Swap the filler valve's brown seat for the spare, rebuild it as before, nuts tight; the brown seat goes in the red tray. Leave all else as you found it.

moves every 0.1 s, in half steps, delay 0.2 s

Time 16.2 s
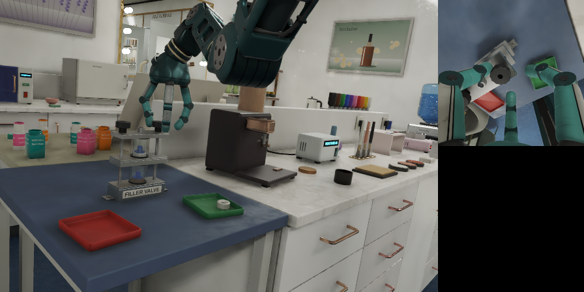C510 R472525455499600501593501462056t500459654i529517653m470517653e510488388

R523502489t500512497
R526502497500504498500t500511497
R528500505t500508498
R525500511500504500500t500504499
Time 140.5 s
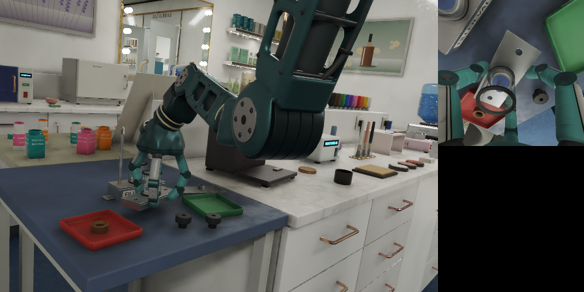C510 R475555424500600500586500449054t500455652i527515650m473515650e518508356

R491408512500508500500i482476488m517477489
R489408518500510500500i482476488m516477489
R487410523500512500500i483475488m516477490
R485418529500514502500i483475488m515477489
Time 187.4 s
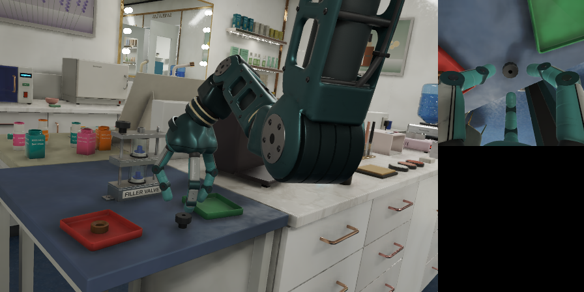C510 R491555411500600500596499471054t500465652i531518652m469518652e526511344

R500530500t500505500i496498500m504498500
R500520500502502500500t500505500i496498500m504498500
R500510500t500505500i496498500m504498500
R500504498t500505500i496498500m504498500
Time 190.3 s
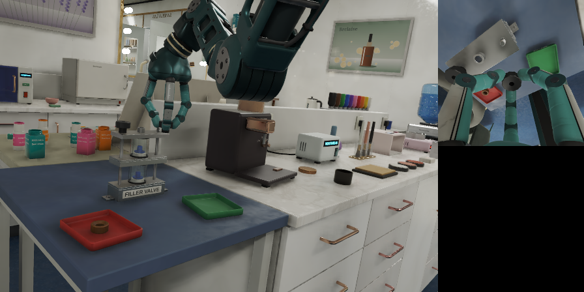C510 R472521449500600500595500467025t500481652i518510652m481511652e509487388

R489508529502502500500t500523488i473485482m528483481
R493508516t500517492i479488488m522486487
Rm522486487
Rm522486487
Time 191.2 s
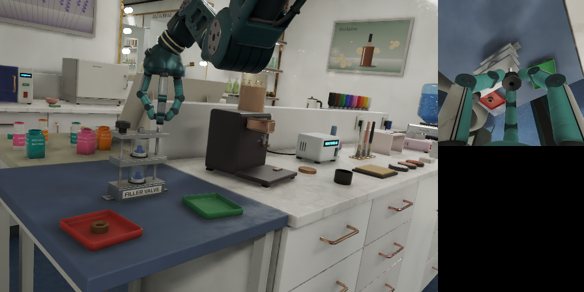C510 R469521458500600500594500467025t500481652i518510652m481511652e507482392

R500516500m522485487
R500512500m522485487
Rm522485487
Rt500519490i478487486m523484485
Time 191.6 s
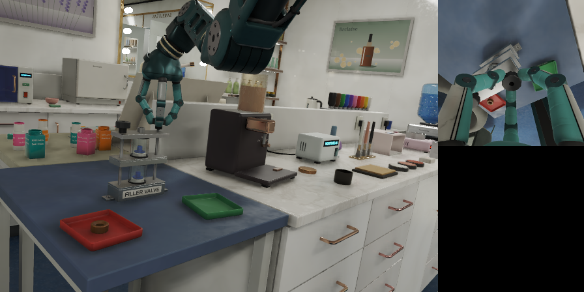C510 R468525458500600500594500467025t500481652i518510652m481511652e507482392

Rt500520489i476486485m525484484
Rt500515492i482489489m519487489
Rt500505498i493496497m507495497
R502504500t500499500i501500500m499500500
Rt500499500
Rt500498500i501501500m499501500
Rt500498500i502501500m498501500
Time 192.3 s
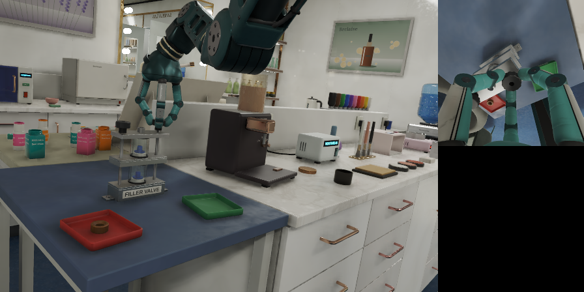C510 R468525458500600501594500467028t500479652i519511652m480512652e507483392

Rt500493500i505503500m495503500
Rt500487500i509505500m490506500
R500498494t500489500m492504500
R512498467t500494500m496502500
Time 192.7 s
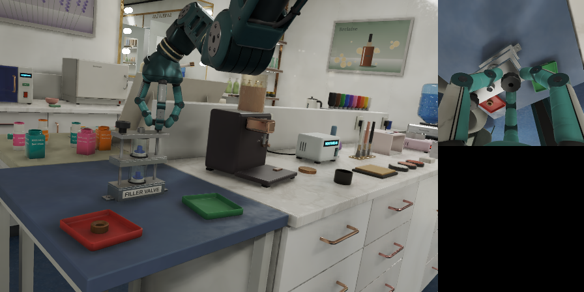C510 R468525458500600500594500467036t500475652i522513652m476514652e507483392

R523496441
R528498459
R524498495
R513500521498498500500
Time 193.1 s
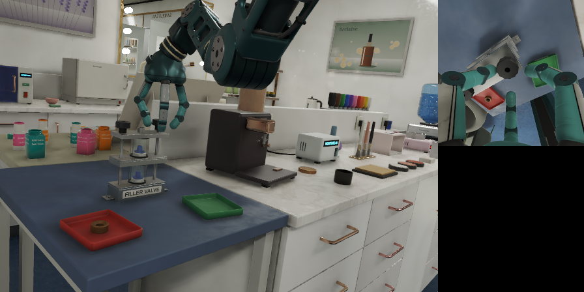C510 R471525451500600501594500467051t500466652i529517652m471517652e509488387

R503500528t500501500
R504500534500498500500t500502500
R510500535500498500500t500504500
R517500529500498500500t500506499
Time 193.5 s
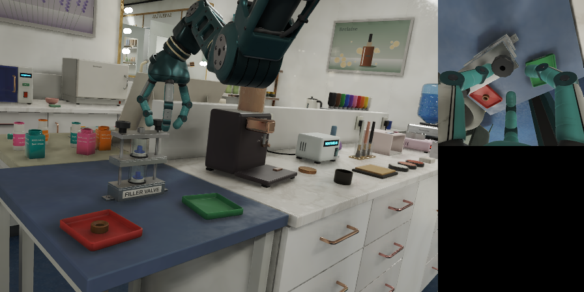C510 R472525453500600500595500469053t500462653i529517652m471517652e510488388

R523500523t500508499
R525502515500498498500t500510498
R528502507t500512498
R526504497500496500500t500513497
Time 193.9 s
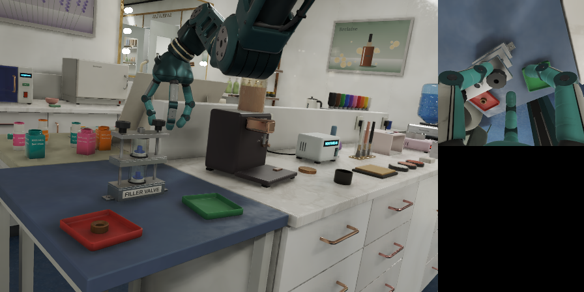C510 R475525460500600500595500470055t500460654i529517652m471517652e511483393

R523504489
R517502481498496500500t500508498
R509500476500494498500
R503500476t500500499
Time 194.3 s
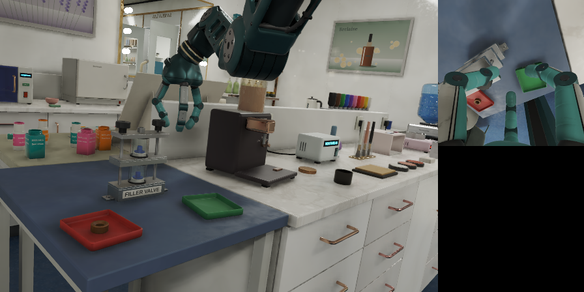C510 R480525459500600500596500472046t500473651i529517652m471517652e513485392

R499502476500496500500t500497501
R493502478498496500500t500494502
R489502477498496500500t500492502
R483502481500496500500t500491503
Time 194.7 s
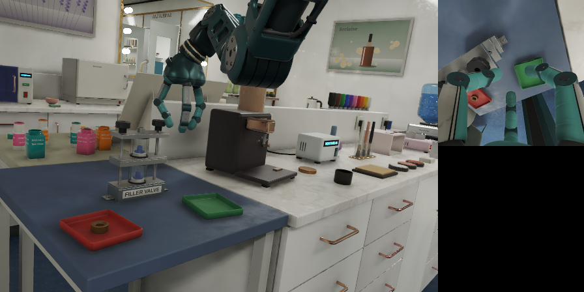C510 R481525455500600500597500474045t500475650i529517652m471517652e514487390

R479502487t500490503
R474502497500498500500t500489503
R474502505500496500500t500488503
R475502515t500488502
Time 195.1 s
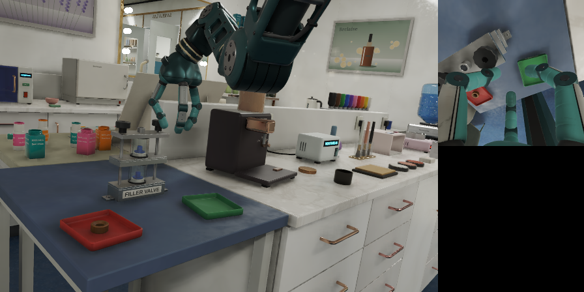C510 R478525451500600500597500477047t500472651i529517652m471517652e513489387

R481502523500498500500t500490502
R489500527500498500500t500494501
R495500530
R503500530500498498500t500502500
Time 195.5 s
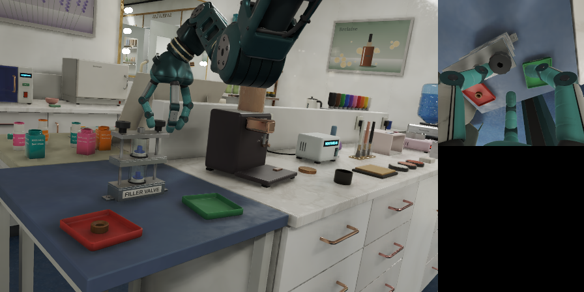C510 R474525452500600500598500479055t500460654i529517652m471517652e511487389

R509500528t500504499
R515500527502498500500t500506499
R519502523500498500500t500509498
R523502515500498500500t500510498
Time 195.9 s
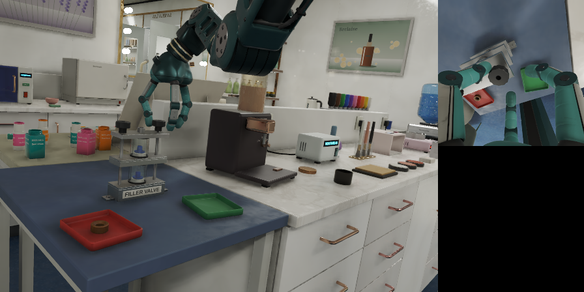C510 R474525458500600500598500482057t500457654i529517652m471517652e510482394

R526502507500498500500t500511498
R526502497500496500500t500512498
R523502487t500512498
R517502479t500509498
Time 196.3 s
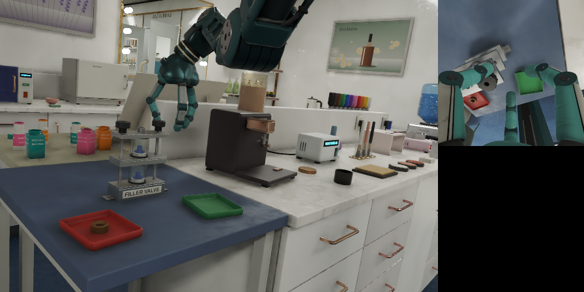C510 R478525462500600500599500483052t500464653i529517652m471517652e513481395

R509500474500496500500
R503500472500494498500t500500499
R497502474t500497501
R491502478498496500500t500494501
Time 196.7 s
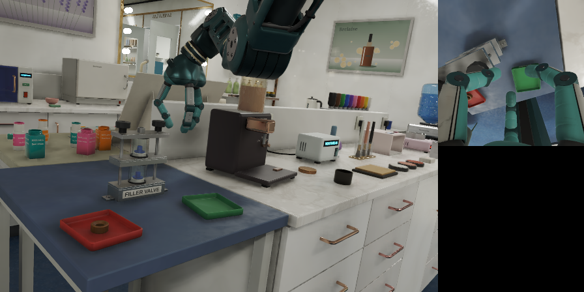C510 R481525457500600500599500485045t500475650i529517652m471517652e514485392

R487502481t500492502
R483502485500496500500t500491503
R478500491t500490503
R474500499t500489503
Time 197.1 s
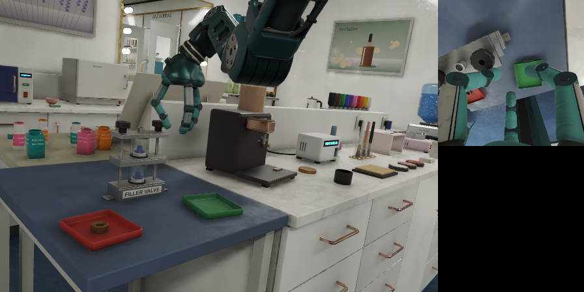C510 R480525453500600500599500487046t500473650i529517652m471517652e514487390

R474500509500498500500t500489503
R477500517500496500500t500490502
R483500525
R491500530500498500500
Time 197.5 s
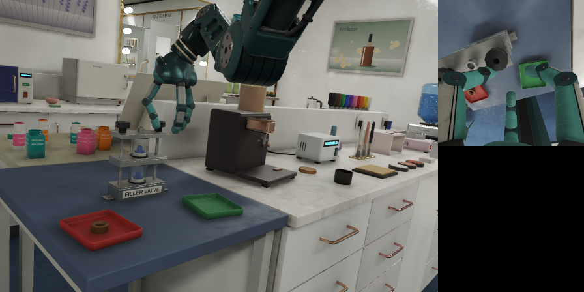C510 R476525452500600500599500490052t500465653i529517652m471517652e512487390

R497500530t500501500
R501500520t500503500
R504500508502500498500t500506499
Rt500507499
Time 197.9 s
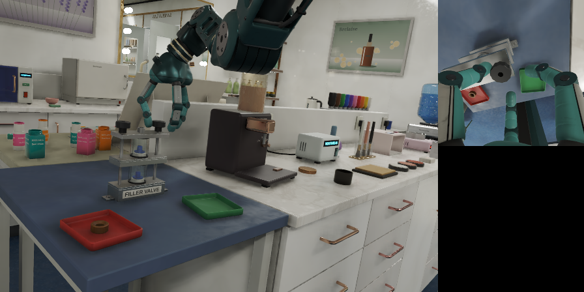C510 R473525457500600499600500492056t500458654i529517652m471517652e510481394

Rt500509499
R502500506t500510498
R489502521t500511498
R480502535t500511498
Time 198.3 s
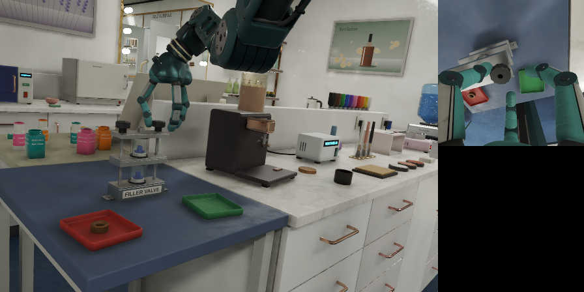C510 R473525457500600500600500492055t500459654i529517652m471517652e510482394

R494500534t500509498
R513498521t500502500
R526500501t500497500
R531498487t500495501
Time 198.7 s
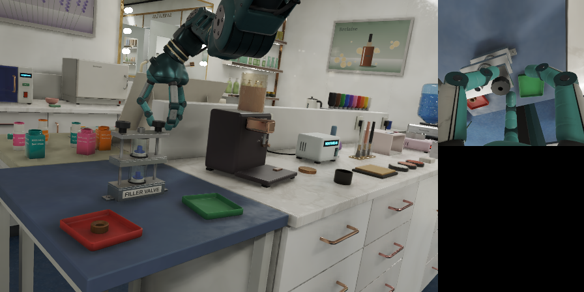C510 R471526463501600500600499492047t500471652i529517652m471517652e508475398

R527500487
R522502493498498500500
R522504493498496500500
R523504487t500505499
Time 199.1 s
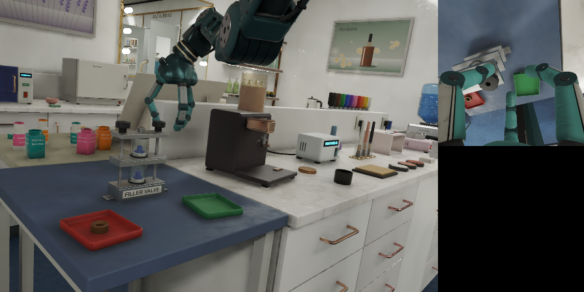C510 R476525462500600501600500491053t500462653i529517652m471517652e511478397

R519502477498496500500t500505499
R513502473498494500500
R503502470
R495502470
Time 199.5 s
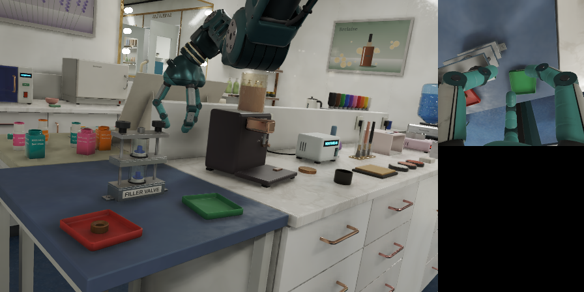C510 R481526461500600500600500493049t500469652i529517652m471517652e514480396

R487502471500496498500t500496501
R485504477500494498500t500494501
R481502483t500492502
R477502489498496500500t500490502
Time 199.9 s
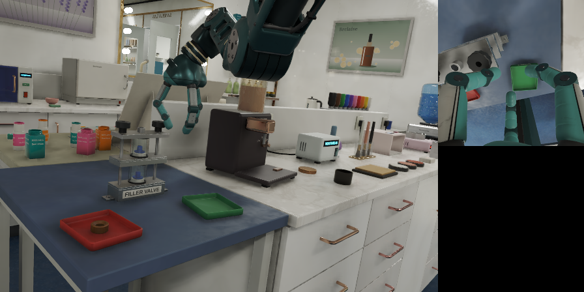C510 R481526455500600501600500495046t500473651i529517652m471517652e514484393

R472502497t500489503
R470502505500498500500t500489503
R471502515500498500500t500490502
R477500519500498500500
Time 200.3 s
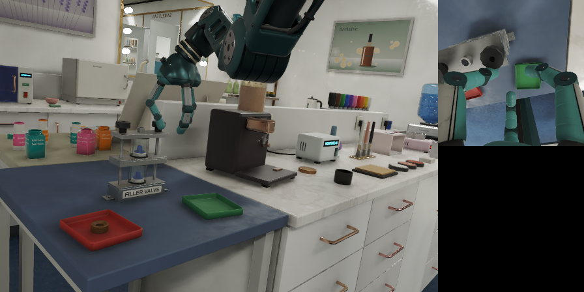C510 R477526453500600500600500498051t500466653i529517652m471517652e512485391

R485500523500498500500
R491500522500498500500t500501500
R497500520t500503500
R501500518502498500500t500505500
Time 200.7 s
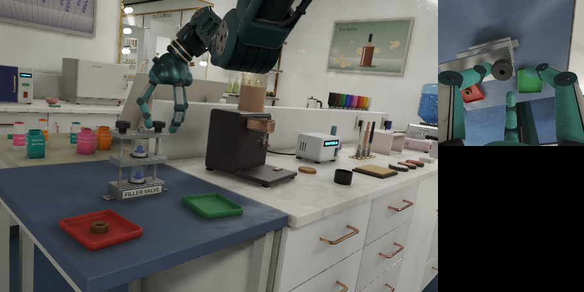C510 R473526456500600499600500501055t500459653i529517652m471517652e510481395

R505498520t500506500
R507500522t500507499
R513500523500498500500t500508499
R515502521t500509498
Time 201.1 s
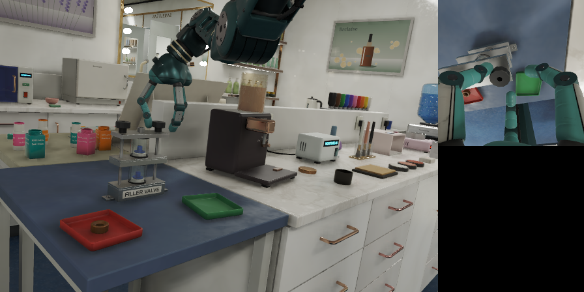C510 R473526459500600500600500502055t500460654i529517652m471517652e510478397

R503500524t500509498
R489498523t500510497
R470498491
R464500454t500499500
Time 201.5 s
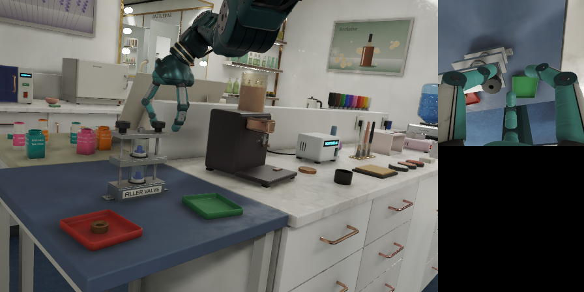C510 R474526464500600500600500503050t500468652i529517652m471517652e510473400

R474502455t500496501
R489498477
hold
R502502502
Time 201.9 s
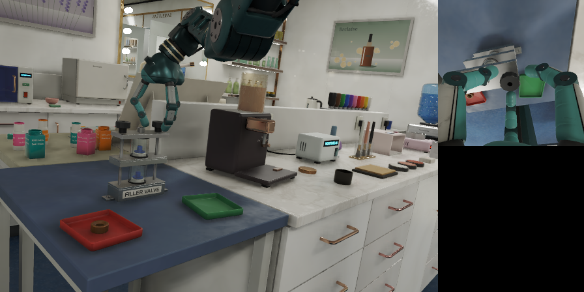C510 R468526458500600500600500503050t500468652i529517652m471517652e507477397

hold
hold
hold
hold
